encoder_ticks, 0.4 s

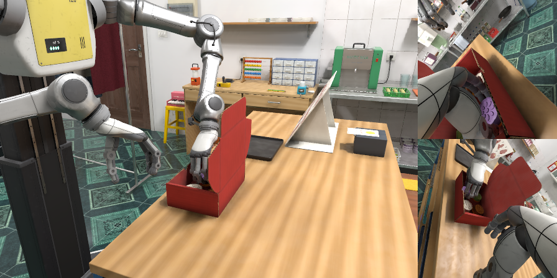R joints 18 57 -46 135 34 -61 12, 487 -198 1018, 14 -10 -98, 58 82 0, 71, tips 11 7 134, 25 95 136, 6 94 135, -11 95 131. L joints 67 46 -118 96 9 -3 41, 537 101 878, 18 1 -98, 0 100 1, 50, tips 13 -18 134, 26 -83 135, 7 -85 135, -12 -79 131. Torso joints 913. Base. Camera 943 -759 1366, -38 85 -35, 91 41 -1
2254,2696,1520,3581,2430,1357,2183,71,11,7,134,25,95,136,6,94,135,-11,95,131,2808,2568,705,3142,2148,2018,2513,50,13,-18,134,26,-83,135,7,-85,135,-12,-79,131,913,0,0,2048

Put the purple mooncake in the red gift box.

2255,2696,1520,3580,2431,1358,2183,72,11,8,134,25,95,136,6,94,135,-11,95,131,2801,2566,709,3137,2146,2018,2510,52,13,-16,134,25,-84,135,7,-86,135,-12,-80,131,913,0,0,2048
